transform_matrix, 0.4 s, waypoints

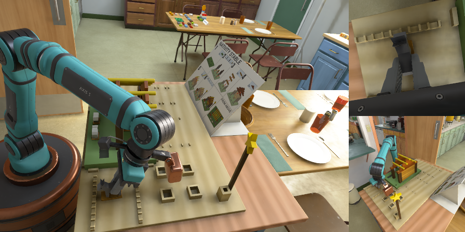R 631 -427 975, -39 -12 -91, -30 95 0, 17. Base. Camera 735 -804 1530, 5 80 -60, 99 4 14
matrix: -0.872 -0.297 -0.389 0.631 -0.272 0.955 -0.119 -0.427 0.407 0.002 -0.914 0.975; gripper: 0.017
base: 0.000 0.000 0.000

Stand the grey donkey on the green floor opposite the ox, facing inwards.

matrix: -0.921 -0.133 -0.365 0.627 -0.121 0.991 -0.057 -0.419 0.369 -0.009 -0.929 1.013; gripper: 0.000
